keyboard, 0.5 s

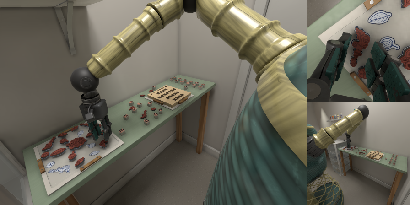R -245 388 438, 0 100 -5, -100 0 10, 35. Base. Camera 453, -4 51 86, 100 8 0

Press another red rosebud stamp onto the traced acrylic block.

> d25 r11 w90 i1 e16 x3
